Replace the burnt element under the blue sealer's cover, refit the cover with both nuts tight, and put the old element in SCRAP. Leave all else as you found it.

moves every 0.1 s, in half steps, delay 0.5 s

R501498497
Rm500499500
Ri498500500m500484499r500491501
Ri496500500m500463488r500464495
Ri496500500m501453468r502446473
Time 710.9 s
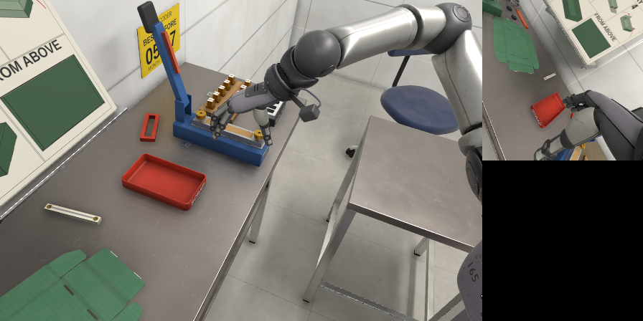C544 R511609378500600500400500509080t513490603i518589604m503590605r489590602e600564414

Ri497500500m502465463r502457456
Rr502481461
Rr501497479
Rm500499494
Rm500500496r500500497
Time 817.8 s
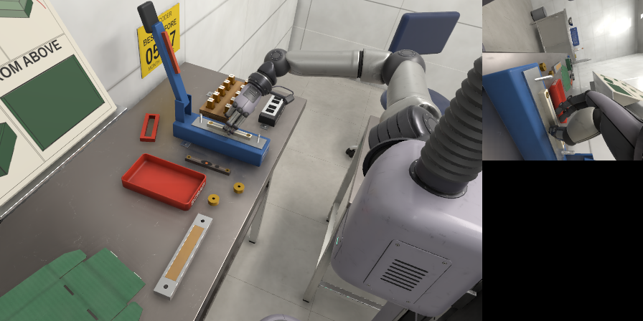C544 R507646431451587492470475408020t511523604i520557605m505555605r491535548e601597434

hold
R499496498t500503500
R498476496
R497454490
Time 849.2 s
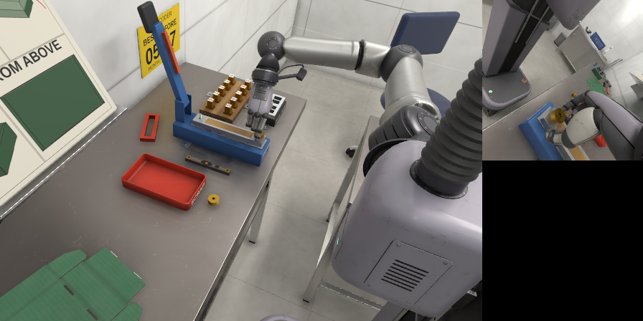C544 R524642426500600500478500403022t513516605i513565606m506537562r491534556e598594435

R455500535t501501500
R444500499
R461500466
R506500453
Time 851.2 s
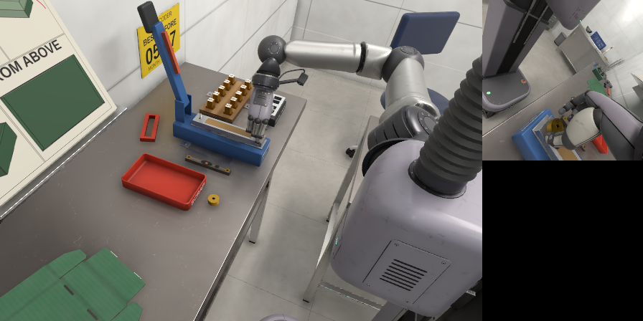C544 R527642421500600500478500403023t512514605i513563606m506537562r491534556e603597434

R542498457t500499500
R545498474
R532498484
Rt503505499
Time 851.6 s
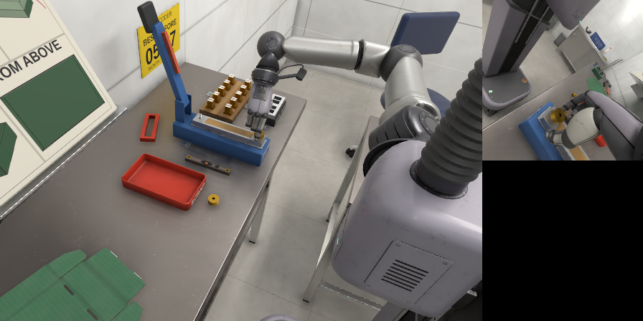C544 R523642426500600500478500403022t513516605i513565606m506537562r491534556e598594435

Rt501504499
Rt500502500
hold
R501498502
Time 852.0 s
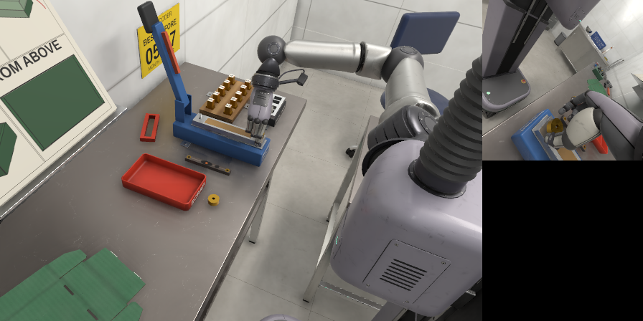C544 R527643420500600500477500403025t511512605i513563606m506537562r491534556e602597434

R508498521t499501500
R508500543
R482500549t499500500
R451500537
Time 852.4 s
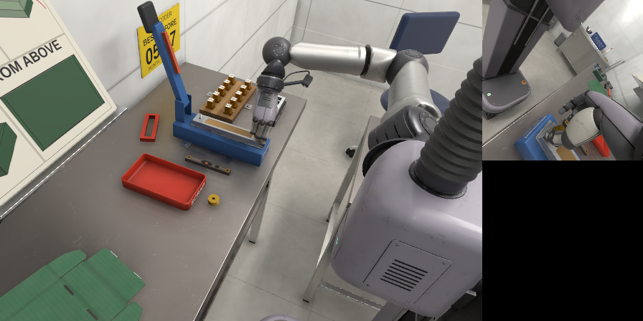C544 R528642419500600500478500403021t513516604i513563606m506537562r491534556e603597434

R444498499t500499500
R459498467
R504500454
R542498462
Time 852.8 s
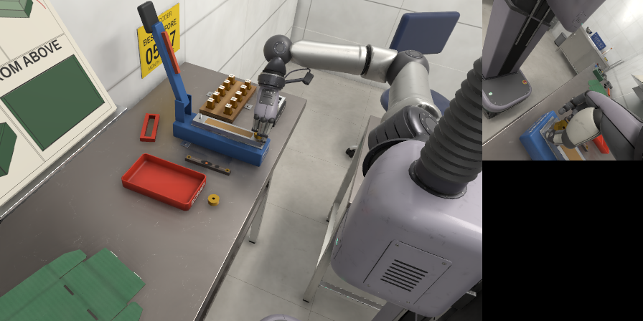C544 R528642424500600500477500403020t512517605i513563606m506537562r491534556e603597434

R554498496
R541498529t502503500
R496498542
R453500536
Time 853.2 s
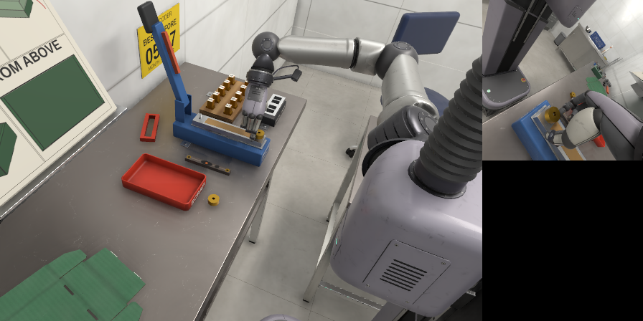C544 R522642423500600500478500403021t512516605i513563606m506537562r491534556e597594435

R444500499
R461500466
R506500453
R543498461
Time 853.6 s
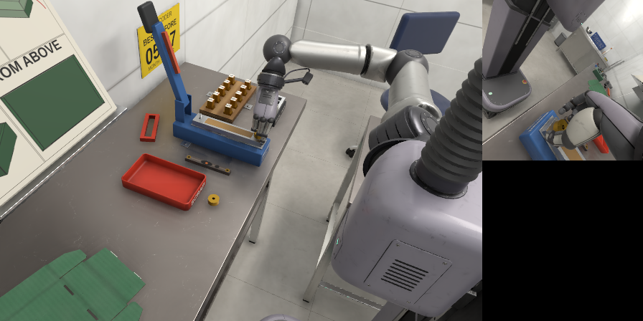C544 R528642424499600500477500403021t513516605i513563606m506537562r491534556e603597434

R553498499
R541498529
R494498543
R452500534
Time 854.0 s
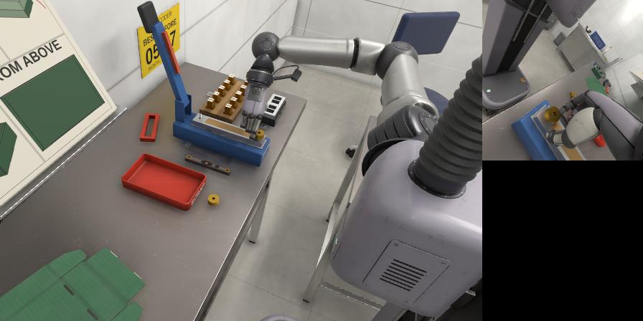C544 R522643424500600500478500403021t513516605i513563606m506537562r491534556e596594435

R444500499
R461500466
R506498453
R543498461
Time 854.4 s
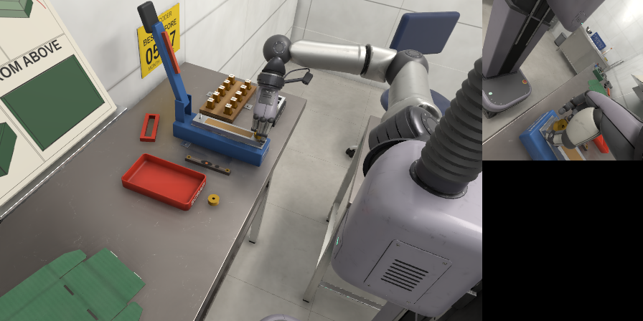C544 R528642423499600500477500403021t513516605i513563606m506537562r491534556e603597434

R555498498
R541498529
R496498542
R453498536
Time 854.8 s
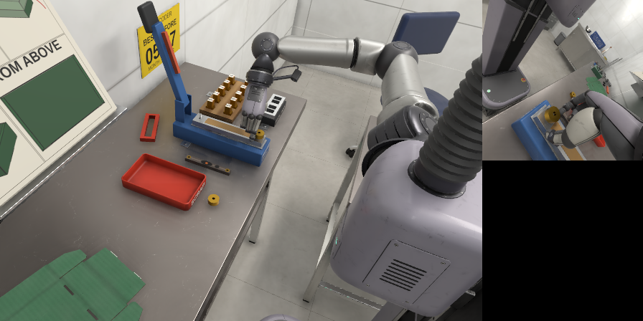C544 R522643424500600500478500403021t513516605i513563606m506537562r491534556e596594436

R444500499
R461500466
R506500453
R543498461
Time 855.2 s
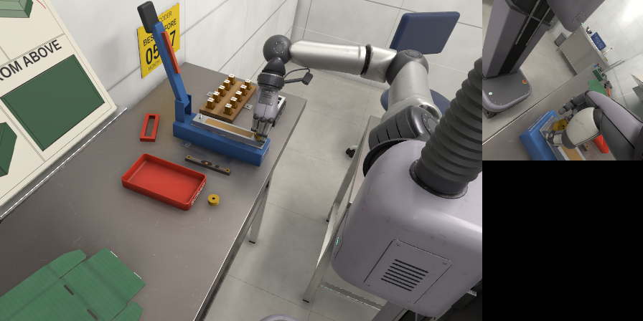C544 R528642423499600500477500403021t513516605i513563606m506537562r491534556e603597434

R555498498
R541498529
R496498542
R454500538
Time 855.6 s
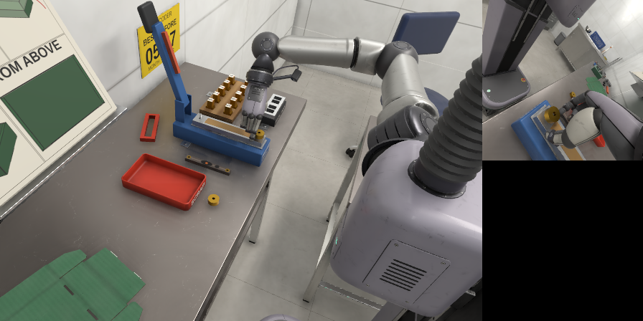C544 R522643423500600500478500403021t513516605i513563606m506537562r491534556e596593436

R452500510
R471500487
R500498478
R515498481
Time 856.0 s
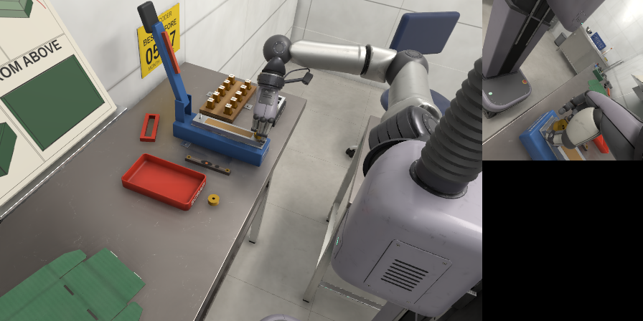C544 R528642423499600500477500403021t513516605i513563606m506537562r491534556e603597434

R516498488
hold
hold
hold
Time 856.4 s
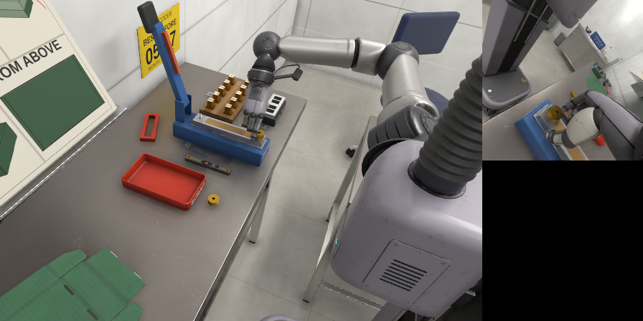C544 R523643425500600500478500403021t513516605i513563606m506537562r491534556e597594435

hold
R494498487
R491496478
R505498473
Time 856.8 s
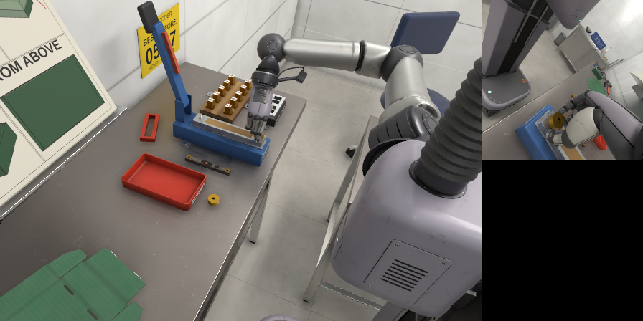C544 R525642423500600500477500403021t513516605i513563606m506537562r491534556e600595435

R523498480
R534498506
R529498532
R491498545
R453500536
R444500499
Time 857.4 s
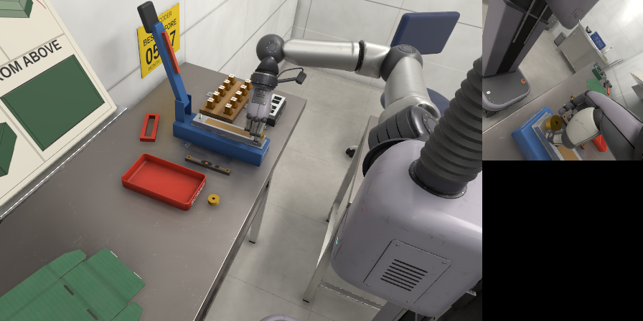C544 R525642421500600500478500403024t512513605i513563606m506537562r491534556e600596434

R461500466
R504500454
R543498461
R555498498
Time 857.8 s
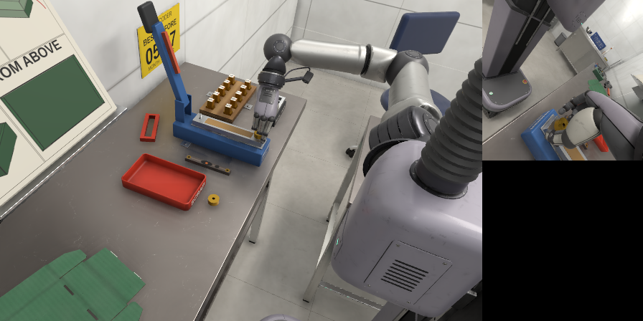C544 R528642425500600500478500403021t513516605i513563606m506537562r491534556e600595435

R541498529
R496498542
R453498536
R444500499
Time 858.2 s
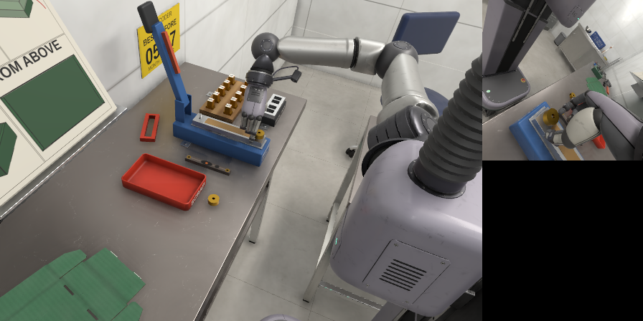C544 R523642422500600500478500403022t512515605i513563606m506537562r491534556e599595435

R461500466
R506500453
R543498461
R553498499
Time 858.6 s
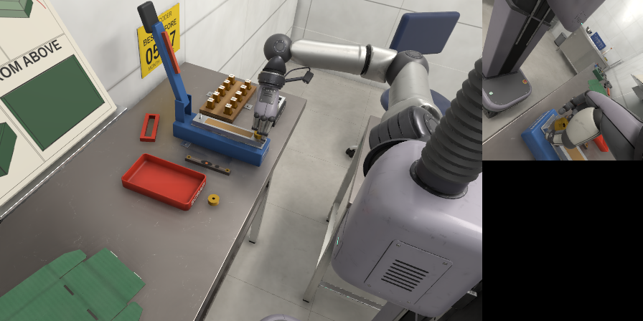C544 R528642425499600500478500403021t513516605i513563606m506537562r491534556e600596434

R541498529
R496498542
R455500535
R444500499
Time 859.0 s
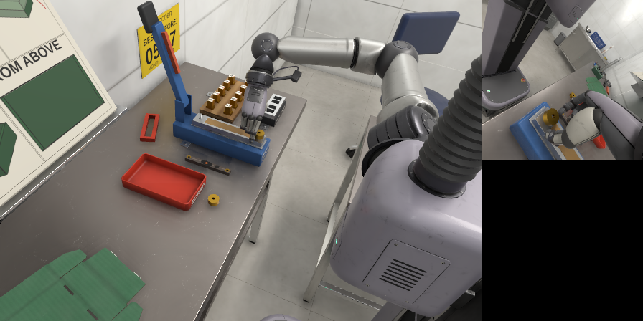C544 R523642422500600500478500403022t512515605i513563606m506537562r491534556e599595435

R461500466
R504500454
R542498462
R553498499
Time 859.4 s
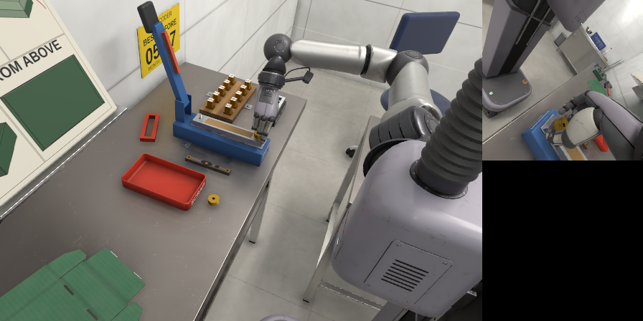C544 R528642424499600500477500403021t513516605i513563606m506537562r491534556e603597434

R541498529
R496498542
R455500535
R444500499
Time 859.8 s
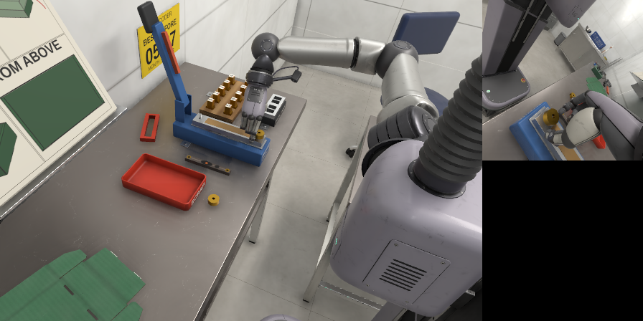C544 R523642422500600500478500403022t512515605i513563606m506537562r491534556e599595435

R461500466
R506500453
R543498461
R555498498
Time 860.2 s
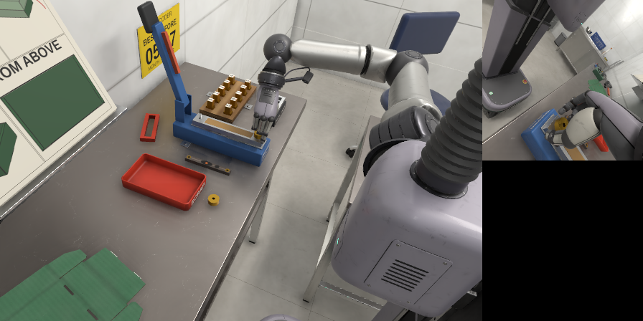C544 R528642424499600500477500403021t513516605i513563606m506537562r491534556e602597434

R541498529
R496498542
R453498536
R444500499
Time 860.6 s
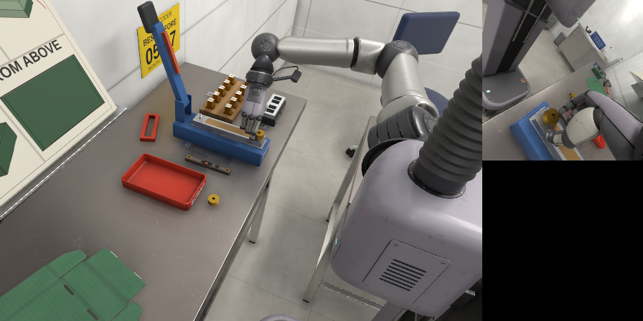C544 R523642422500600500478500403022t512515605i513563606m506537562r491534556e599595435

R461500466
R506500453
R543498461
R555498498
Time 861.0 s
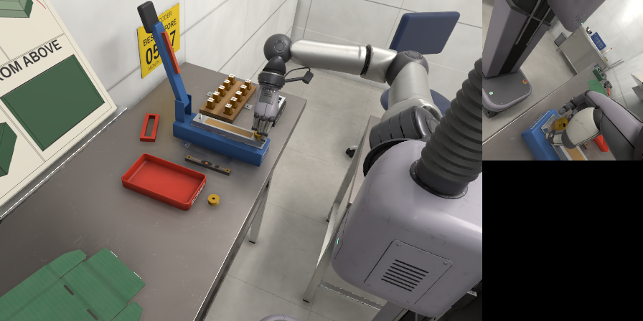C544 R528642424499600500477500403021t513516605i513563606m506537562r491534556e603597434

R541498529
R496500542
R453500536
R444500499
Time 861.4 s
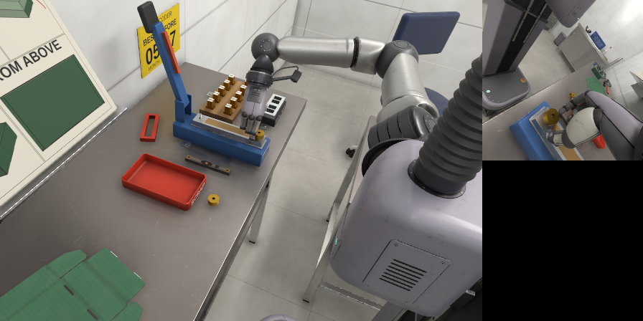C544 R522643422500600500478500403021t513516605i513563606m506537562r491534556e597593435

R461498466
R506498453
R542498462
R553498499
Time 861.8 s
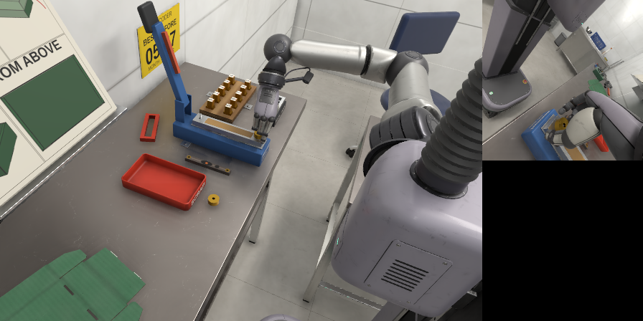C544 R528642424499600500477500403021t513516605i513563606m506537562r491534556e603597434

R541498529
R496498542
R455500535
R444500499
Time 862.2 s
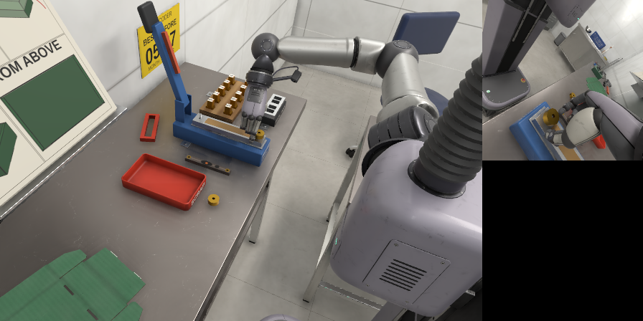C544 R523642422500600500478500403022t512515605i513563606m506537562r491534556e599595435

R461500466
R504500454
R542498457
R545498474
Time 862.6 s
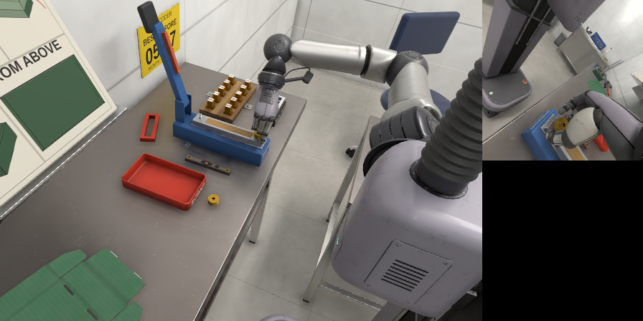C544 R528642425499600500478500403021t513516605i513563606m506537562r491534556e600596434

R532498484
hold
Rt501505499
Rt500502500
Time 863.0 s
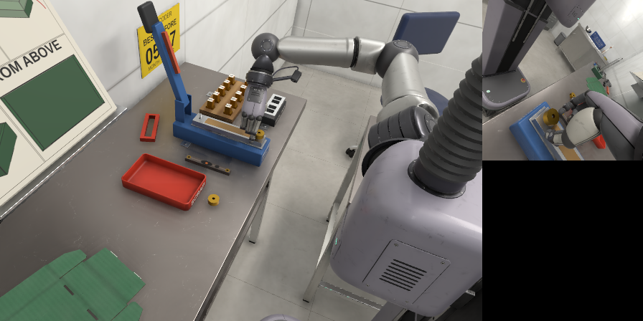C544 R522643422500600500478500403021t513516605i513563606m506537562r491534556e597593435

hold
R501498502
R506498522
R508498543
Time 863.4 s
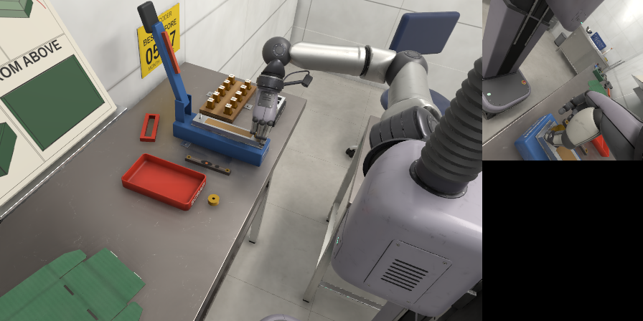C544 R528642419500600500478500403022t513515605i513563606m506537562r491534556e603598434

R482500549t500499500
R451500537
R444500499
R459498467
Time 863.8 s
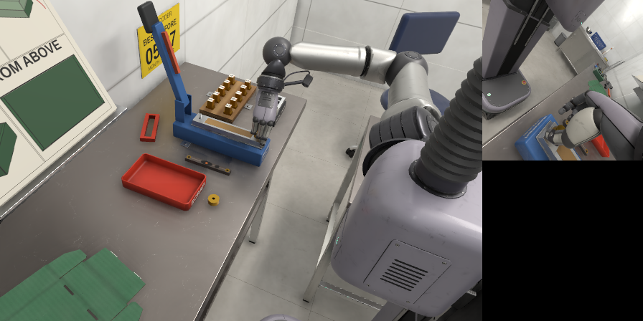C544 R528642420500600500478500403021t513516605i513563606m506537562r491534556e603598434

R504500454
R542498462
R555498498
R541498529
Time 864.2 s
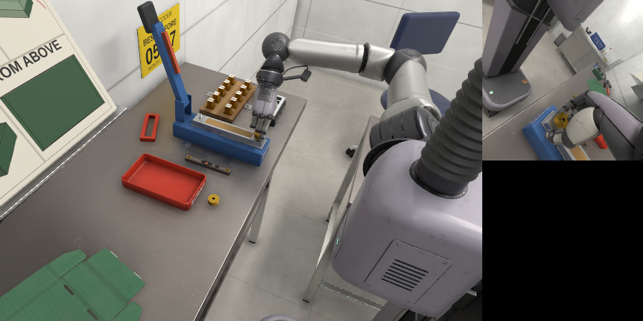C544 R527642426500600499478499403022t513516605i513565606m506537562r491534556e600596434

R496498542t501504500
R454500534t500502500
R444500499t500501500
R461500466
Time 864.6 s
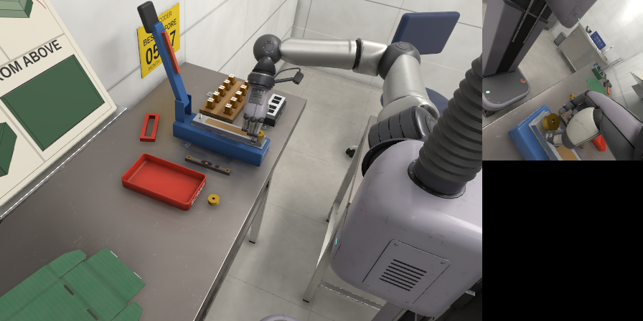C544 R525642421500600500478500403025t511513605i513563606m506537562r491534556e601596434

R504500454
R542498462
R555498498
R541498529
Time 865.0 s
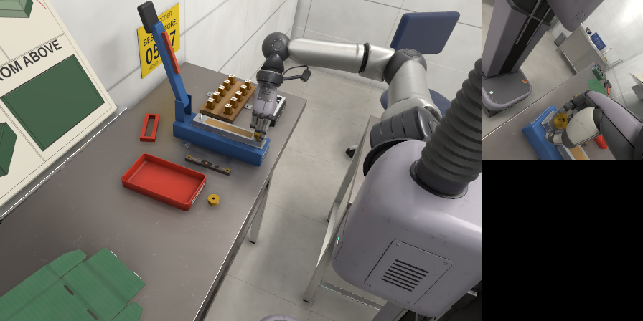C544 R526642426500600500478500403022t513516605i513565606m506537562r491534556e600596434

R496498542t502504499
R455498535t501501500
R445500500
R461500466
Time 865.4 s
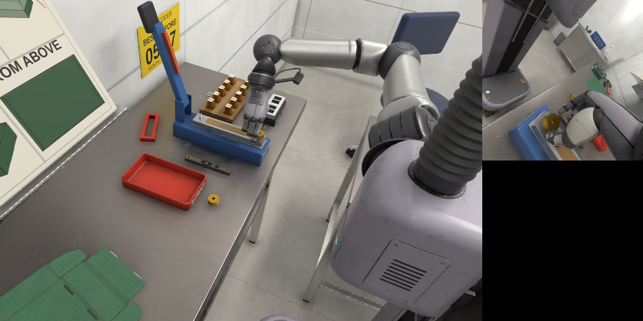C544 R525642421500600500478500403024t510513605i513563606m506537562r491534556e601596434

R506500453
R542498462
R555498498
R541498529
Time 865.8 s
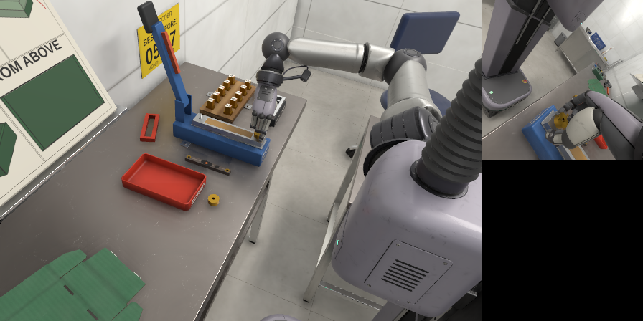C544 R526642426500600500478500403022t513517604i513565606m506537562r491534556e600596435

R496498542t501504499
R454500538t500501500
R452500510
R471500487
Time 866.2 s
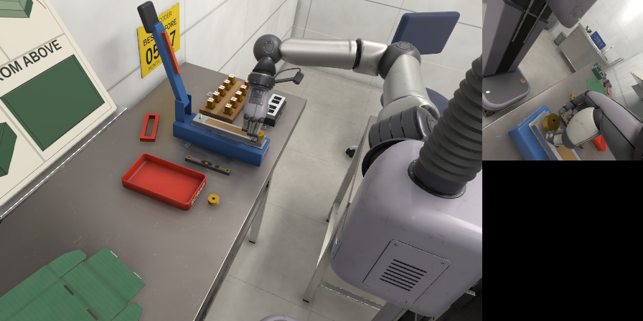C544 R524642421500600500478500403024t511513605i513563606m506537562r491534556e599594435

R500500478
R515498481
R514498489
R508498494
